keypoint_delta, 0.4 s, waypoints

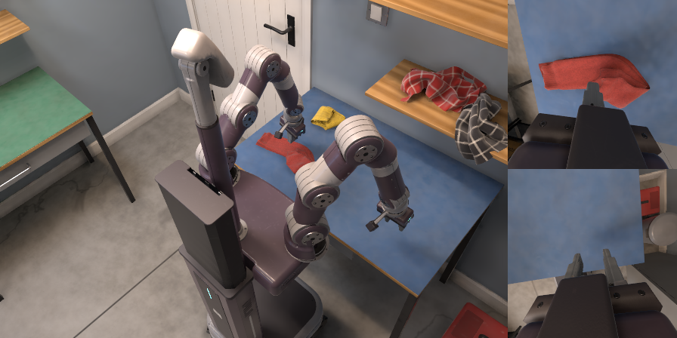R 340 1154 729, 22 95 21, 70 0 -72, 40. L 40 1221 1182, -4 98 20, 63 18 -76, 0. Base. Camera 2066, -7 76 65, 100 9 0

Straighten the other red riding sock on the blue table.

R500500500 L510497482509502450512510453 B500500500
